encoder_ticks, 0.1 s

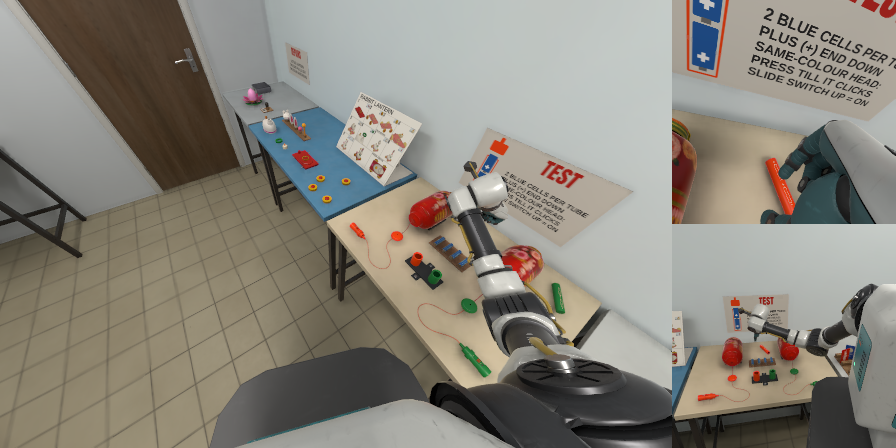R joints 22 38 78 1 -85 85, 479 -597 130, 23 1 -97, -1 -100 -1, 19, tips 15 23 125, 15 71 125, 6 43 74, -10 41 66, -21 39 60. Torso joints 391. Base. Camera 75 -23 691, 64 -14 -76, -21 -98 0
2298,2476,2933,2056,1086,3019,19,15,23,125,15,71,125,6,43,74,-10,41,66,-21,39,60,391,0,0,2048

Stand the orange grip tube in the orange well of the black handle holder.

2313,2428,2840,1930,1096,3195,19,15,23,125,15,71,125,6,43,74,-10,41,67,-21,39,60,391,0,0,2048
